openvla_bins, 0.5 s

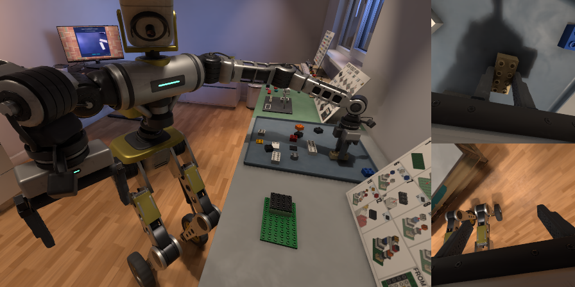R -213 122 366, -1 86 51, -70 36 -61, 110. L 505 40 885, -1 86 51, -15 51 -85, 31. Base. Camera 520, 1 -86 -51

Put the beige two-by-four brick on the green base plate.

128 128 128 128 128 128 255 128 110 117 128 128 128 44 128 128 128
